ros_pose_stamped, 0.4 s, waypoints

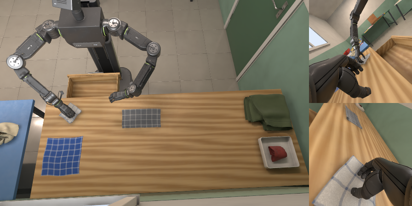R 523 -178 794, 1 1 -100, 63 78 1, 33, tips 13 17 105, 17 63 105, 3 62 105, -10 63 103, -23 65 92. L 478 179 915, 1 -34 -94, -3 94 -34, 43, tips 12 -11 105, 18 -67 106, 3 -67 105, -11 -68 103, -23 -69 92. Base. Camera 1063 432 2217, -38 2 -92, 5 100 0
right_pose: {position: {x: 0.5233, y: -0.1775, z: 0.7940}, orientation: {x: 0.331, y: 0.943, z: 0.006, w: 0.003}}
right_gripper: {position: 0.0329}
right_thumb: {thumb_x: 0.0129, thumb_y: 0.0169, thumb_z: 0.1046}
right_index: {index_x: 0.0174, index_y: 0.0627, index_z: 0.1053}
right_middle: {middle_x: 0.0034, middle_y: 0.0621, middle_z: 0.1051}
right_ring: {ring_x: -0.0105, ring_y: 0.0630, ring_z: 0.1025}
right_little: {little_x: -0.0232, little_y: 0.0650, little_z: 0.0920}
left_pose: {position: {x: 0.4778, y: 0.1785, z: 0.9146}, orientation: {x: -0.017, y: 0.985, z: -0.174, w: 0.003}}
left_gripper: {position: 0.0434}
left_thumb: {thumb_x: 0.0123, thumb_y: -0.0113, thumb_z: 0.1047}
left_index: {index_x: 0.0178, index_y: -0.0672, index_z: 0.1056}
left_middle: {middle_x: 0.0030, middle_y: -0.0674, middle_z: 0.1052}
left_ring: {ring_x: -0.0108, ring_y: -0.0680, ring_z: 0.1026}
left_little: {little_x: -0.0230, little_y: -0.0693, little_z: 0.0920}
base: {forward: 0.0000, left: 0.0000, turn_left: 0.000}

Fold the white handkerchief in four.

right_pose: {position: {x: 0.5145, y: -0.1764, z: 0.7925}, orientation: {x: 0.426, y: 0.905, z: 0.008, w: 0.002}}
right_gripper: {position: 0.0338}
right_thumb: {thumb_x: 0.0149, thumb_y: 0.0157, thumb_z: 0.1043}
right_index: {index_x: 0.0174, index_y: 0.0629, index_z: 0.1053}
right_middle: {middle_x: 0.0034, middle_y: 0.0619, middle_z: 0.1051}
right_ring: {ring_x: -0.0105, ring_y: 0.0637, ring_z: 0.1025}
right_little: {little_x: -0.0231, little_y: 0.0656, little_z: 0.0920}
left_pose: {position: {x: 0.4778, y: 0.1783, z: 0.9147}, orientation: {x: -0.017, y: 0.985, z: -0.174, w: 0.003}}
left_gripper: {position: 0.0435}
left_thumb: {thumb_x: 0.0124, thumb_y: -0.0117, thumb_z: 0.1047}
left_index: {index_x: 0.0178, index_y: -0.0667, index_z: 0.1056}
left_middle: {middle_x: 0.0031, middle_y: -0.0668, middle_z: 0.1052}
left_ring: {ring_x: -0.0108, ring_y: -0.0674, ring_z: 0.1026}
left_little: {little_x: -0.0229, little_y: -0.0690, little_z: 0.0920}
base: {forward: 0.0002, left: 0.0000, turn_left: 0.000}
